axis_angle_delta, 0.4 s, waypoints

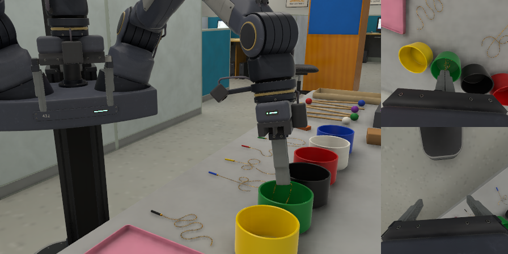R 445 -3 174, 0 0 -100, 0 100 0, 110. L 695 292 79, 24 3 -97, -77 62 -17, 0. Camera 1129 -16 320, -90 32 -29, 33 94 -1

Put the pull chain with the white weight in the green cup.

right position: 0.0 0.0 0.0
left position: -0.1 -0.3 -3.9; rotation: -0.18 -0.98 0.13 0.1; gripper: 0.0
